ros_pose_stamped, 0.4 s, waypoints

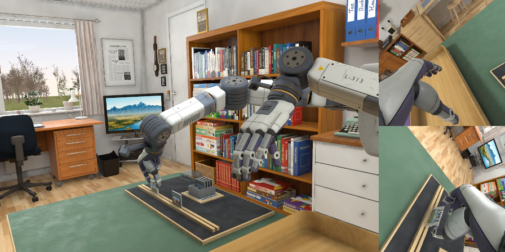R 596 -559 61, -26 0 -96, -1 -100 0, 30, tips 15 15 124, 15 77 126, 6 44 72, -10 41 64, -21 39 58. L 595 -100 207, 0 0 -100, -100 0 0, 96, tips 15 12 123, 21 -106 124, 4 -106 125, -13 -107 122, -28 -104 102. Camera 1044 306 382, -57 -81 -14, -82 58 -4
right_pose: {position: {x: 0.5960, y: -0.5586, z: 0.0611}, orientation: {x: 0.991, y: -0.005, z: -0.132, w: 0.001}}
right_gripper: {position: 0.0300}
right_thumb: {thumb_x: 0.0151, thumb_y: 0.0154, thumb_z: 0.1245}
right_index: {index_x: 0.0153, index_y: 0.0772, index_z: 0.1257}
right_middle: {middle_x: 0.0063, middle_y: 0.0436, middle_z: 0.0721}
right_ring: {ring_x: -0.0095, ring_y: 0.0406, ring_z: 0.0641}
right_little: {little_x: -0.0210, little_y: 0.0392, little_z: 0.0584}
left_pose: {position: {x: 0.5953, y: -0.1002, z: 0.2069}, orientation: {x: 0.707, y: -0.707, z: 0.000, w: 0.000}}
left_gripper: {position: 0.0960}
left_thumb: {thumb_x: 0.0150, thumb_y: 0.0120, thumb_z: 0.1231}
left_index: {index_x: 0.0211, index_y: -0.1056, index_z: 0.1242}
left_middle: {middle_x: 0.0040, middle_y: -0.1062, middle_z: 0.1253}
left_ring: {ring_x: -0.0126, ring_y: -0.1069, ring_z: 0.1215}
left_little: {little_x: -0.0281, little_y: -0.1044, little_z: 0.1022}

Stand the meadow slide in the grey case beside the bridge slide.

right_pose: {position: {x: 0.5915, y: -0.5538, z: 0.1070}, orientation: {x: 0.989, y: 0.060, z: -0.133, w: 0.010}}
right_gripper: {position: 0.0153}
right_thumb: {thumb_x: 0.0151, thumb_y: 0.0204, thumb_z: 0.1235}
right_index: {index_x: 0.0158, index_y: 0.0726, index_z: 0.1256}
right_middle: {middle_x: 0.0063, middle_y: 0.0436, middle_z: 0.0692}
right_ring: {ring_x: -0.0105, ring_y: 0.0415, ring_z: 0.0606}
right_little: {little_x: -0.0208, little_y: 0.0402, little_z: 0.0549}
left_pose: {position: {x: 0.5953, y: -0.0999, z: 0.2069}, orientation: {x: 0.707, y: -0.707, z: 0.000, w: 0.000}}
